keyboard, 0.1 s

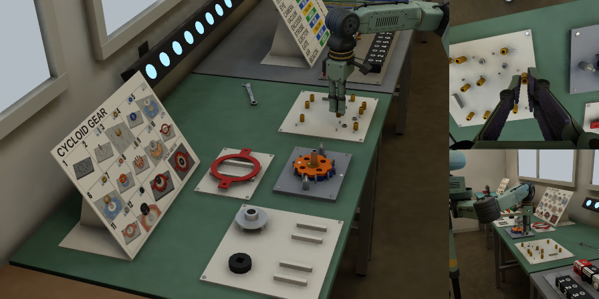R 274 820 1568, 0 100 0, -51 0 -86, 11. Base. Camera 912, -3 52 86, 100 6 0

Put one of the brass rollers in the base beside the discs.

> a15 r1 s19 x3
